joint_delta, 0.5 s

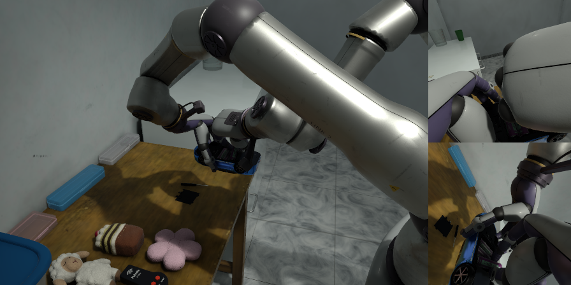R joints -55 67 98 -93 64 98, 498 180 200, 35 -52 -78, 92 33 19, 0, tips 16 39 137, 23 62 138, 6 32 79, -11 28 70. L joints 10 49 73 31 61 -71, 530 205 168, -35 -31 -89, -61 80 -4, 66, tips 17 -3 137, 26 -85 138, 5 -87 137, -15 -85 134. Camera -81 667 612, 71 -52 -47, -59 -81 0

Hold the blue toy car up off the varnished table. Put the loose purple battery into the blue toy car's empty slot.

R500495501511475506500t503511497i499489496m500500499r500500501 L500500499500501501485t501470498i499518497m500508499r500504499
